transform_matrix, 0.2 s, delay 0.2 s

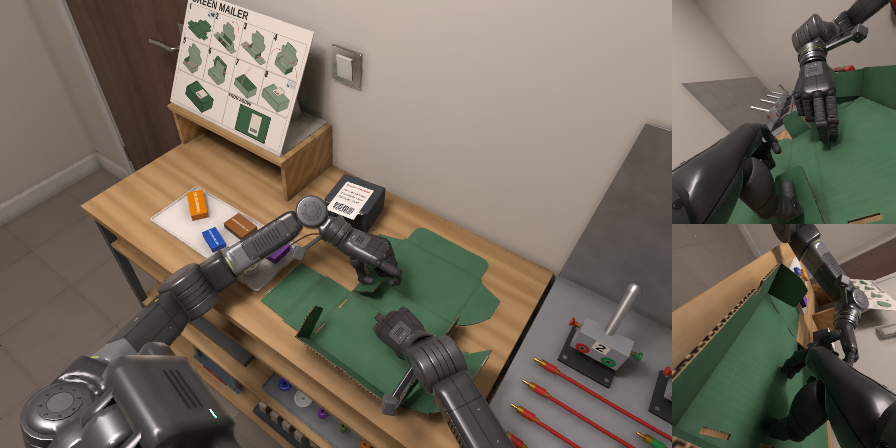R 590 -51 838, 45 0 -89, 12 99 6, 65, tips 11 6 124, 22 86 125, 6 86 125, -9 41 65, -21 39 59. L 667 47 866, 9 -49 -87, -15 85 -50, 26, tips 16 -19 106, 17 -75 107, 7 -44 75, -10 -40 66, -21 -39 59. Base. Camera 142 -248 1686, 53 44 -73, 63 -77 0
right matrix: -0.886 0.119 0.447 0.590 0.134 0.991 0.002 -0.051 -0.443 0.062 -0.894 0.838; gripper: 0.065; thumb: 0.011 0.006 0.124; index: 0.022 0.086 0.125; middle: 0.006 0.086 0.125; ring: -0.009 0.041 0.065; little: -0.021 0.039 0.059
left matrix: -0.986 -0.146 0.085 0.667 -0.169 0.855 -0.490 0.047 -0.001 -0.498 -0.867 0.866; gripper: 0.026; thumb: 0.016 -0.019 0.106; index: 0.017 -0.075 0.107; middle: 0.007 -0.044 0.075; ring: -0.010 -0.040 0.066; little: -0.021 -0.039 0.059
base: 0.000 0.000 0.000

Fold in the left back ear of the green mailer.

right matrix: -0.892 0.116 0.436 0.592 0.130 0.991 0.002 -0.052 -0.432 0.058 -0.900 0.825; gripper: 0.062; thumb: 0.016 0.009 0.124; index: 0.023 0.086 0.125
left matrix: -0.986 -0.146 0.085 0.668 -0.169 0.854 -0.491 0.039 -0.001 -0.499 -0.867 0.857; gripper: 0.025; index: 0.016 -0.075 0.107; little: -0.021 -0.039 0.060
